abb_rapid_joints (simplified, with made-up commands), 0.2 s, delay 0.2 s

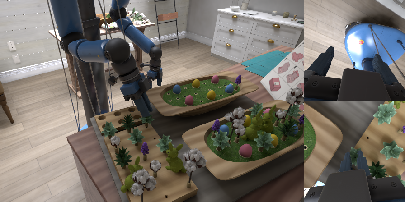R joints 11 -4 112 11 -85 -25, 488 -249 911, 40 12 -91, 28 -96 -1, 17. L joints 2 -29 92 0 -62 -2, 198 220 682, 0 0 -100, 0 -100 0, 94. Torso joints 755. Base. Camera 826 -700 1339, -47 68 -57, 81 59 2
T_ROB_R: MoveAbsJ [10.8,-4.4,111.6,11.3,-84.9,-25.5], v10, fine, tool0;
T_ROB_R: g_MoveTo 16.7;
T_ROB_L: MoveAbsJ [2.2,-29.5,91.8,0.0,-62.4,-2.2], v10, fine, tool0;
T_ROB_L: g_MoveTo 94.0;
Set_torso [755.4];
Set_base [0.0,0.0,0.0];

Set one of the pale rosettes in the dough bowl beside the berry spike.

T_ROB_R: MoveAbsJ [8.7,-1.6,119.0,10.3,-94.6,-21.9], v300, fine, tool0;
T_ROB_R: g_MoveTo 14.6;
T_ROB_L: MoveAbsJ [2.3,-29.4,91.7,0.0,-62.4,-2.3], v10, fine, tool0;
